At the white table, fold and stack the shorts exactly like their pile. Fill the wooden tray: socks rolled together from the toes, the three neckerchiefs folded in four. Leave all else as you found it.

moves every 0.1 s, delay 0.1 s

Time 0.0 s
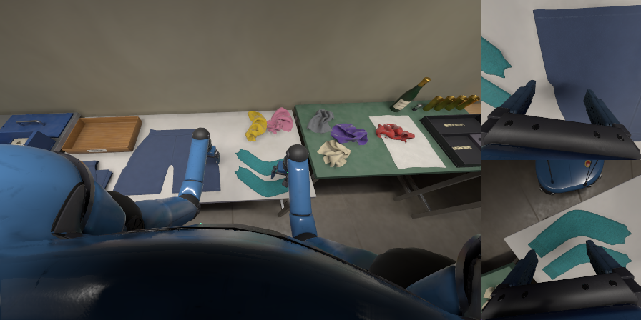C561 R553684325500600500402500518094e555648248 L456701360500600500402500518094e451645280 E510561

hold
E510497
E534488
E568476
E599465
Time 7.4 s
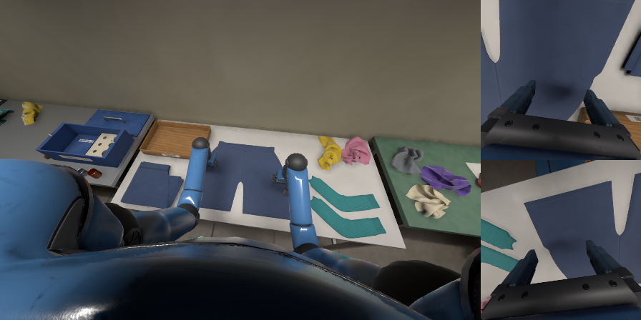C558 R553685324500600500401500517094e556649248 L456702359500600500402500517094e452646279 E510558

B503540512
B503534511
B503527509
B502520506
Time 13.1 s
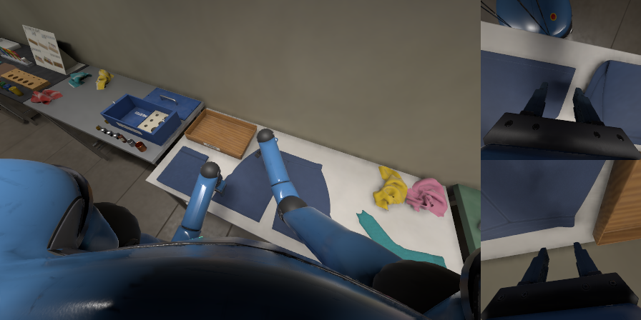C558 R542680391524582552409500542050e545635282 L471694322500600500409500542050e448650246 E510558

R500515500e500516500 Le501516504
R500513500e500513500 Le501513504
R500510499e500510500 L500501499e501510503
R500506499e500507500 Le501507502
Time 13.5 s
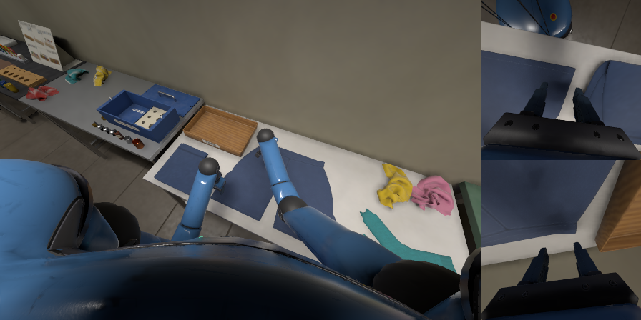C558 R542680391524582552409500542050e545635282 L471687322500600500409500542050e448650248 E510558

L500500500
R500501500
hold
hold
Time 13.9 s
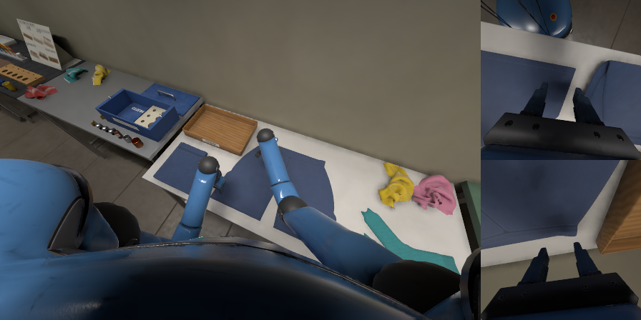C558 R542680391524582552409500542050e545635282 L471686322500600500409500542050e449650249 E510558

hold
R500502501 L500502500
R500504502 L501504500
R500507505 L501506500
R499510507 L501508500
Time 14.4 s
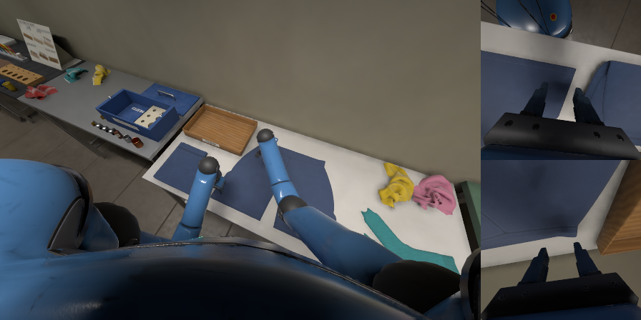C558 R542681391524582552409500542050e545635283 L471687322500600500409500542050e449650248 E510558

R499514508 L501511501
R499516509 L501513501
R499516510 L501513501
R498517511 L501514501
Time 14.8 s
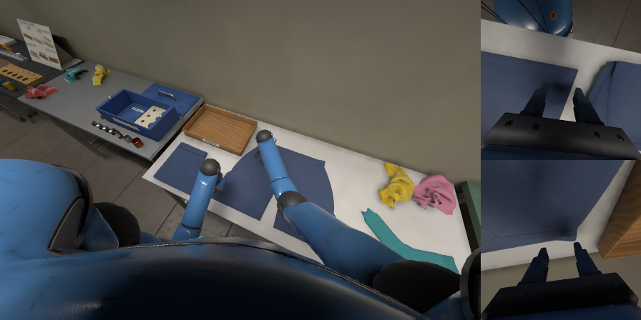C558 R541688395524582552409500542050e544631288 L472692322500600500409500542050e448650248 E510558

R498517511 L501514500
R499517510 L502514500
R499515508 L502512500
R499513507 L501511500
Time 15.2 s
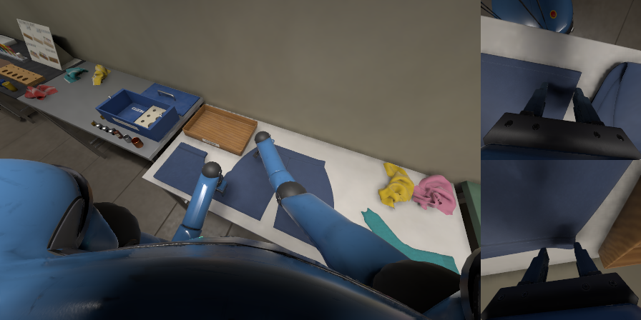C558 R541695400524582552409500542050e543624295 L473698322500600500409500542050e448650247 E510558

R499511505 L500509500
R500508503 L500507500
R500505501 L500505500
R500503500 L500503500
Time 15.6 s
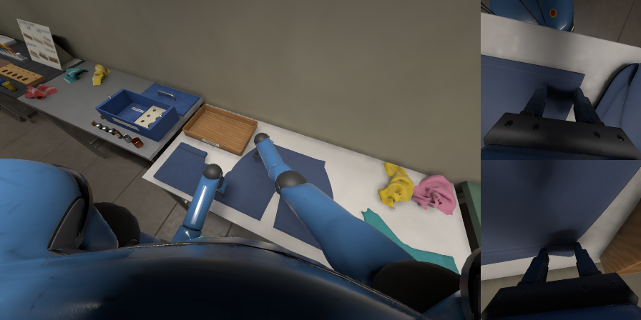C558 R541700402524582552409500542050e542619300 L473702323500600500409500542050e448650247 E510558

R500503500 L500502500
R500502500 L500502500
L500502500
R500502500 L500503500
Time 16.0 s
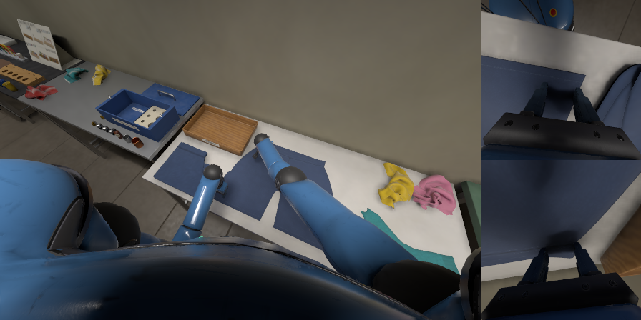C558 R541701402524582552409500542049e541617302 L473703323500600500409500542050e448650247 E510558

hold
hold
R500502500500500500494 L500502500500500500494
hold
hold
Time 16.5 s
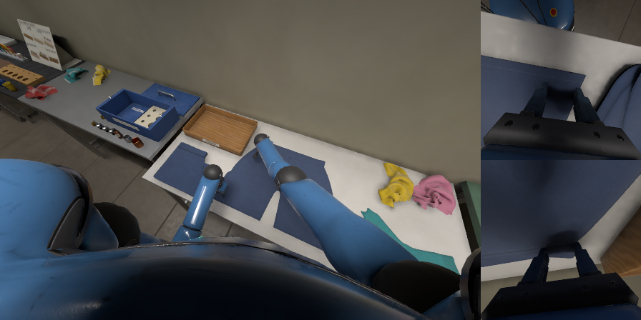C558 R541701403524582552409500542050e541617302 L473703323500600500409500542050e448650247 E510558

hold
hold
hold
R500502499499500500494 L500502500500500500494
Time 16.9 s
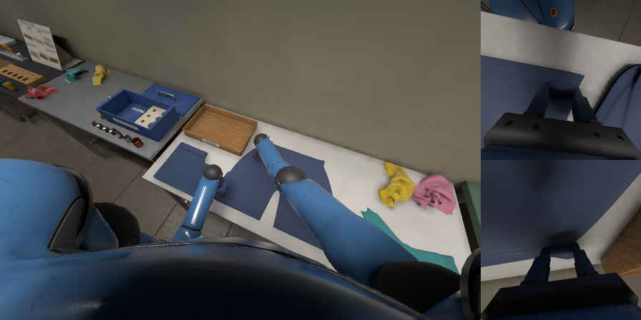C558 R541701403524582552409500542044e541617302 L473703323500600500409500542044e448650247 E510558

R501502499 L501502500
R502502499500500500495 L502503499500500501494
R503502498 L503502499
R504502498500500500494 L503502498499500500495
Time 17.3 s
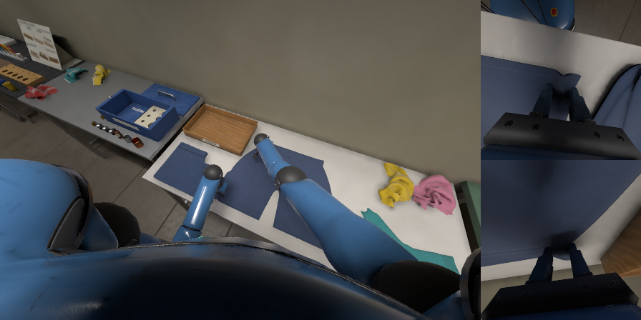C558 R541701402524582552409500542033e542618301 L474703323500600500409500542032e448650247 E510558

R504502498 L503503498
R503502499500500500494 L502503498500500500494
R504502498 L503502498
R504502498499500500494 L503502498500500500494
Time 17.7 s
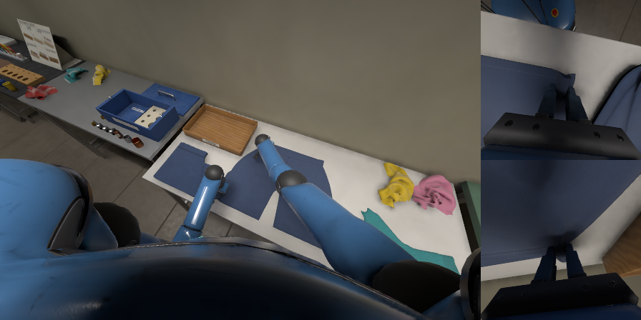C558 R542701402524582553409500542022e543620299 L475703322500600500409500542022e448650247 E510558

R504502499 L503503498
R504502499500500500494 L502503499499500501494
R504502498 L503502498
R504502498500501500495 L503503498500500500495
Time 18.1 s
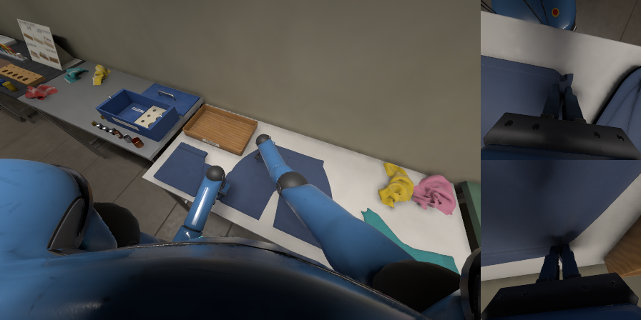C558 R543701401524582552409500542012e543621299 L476703322500600500409500542013e448650247 E510558

R504502498 L503503498
R504502499 L503503498
R505502499 L503503498
R505502499 L503503498
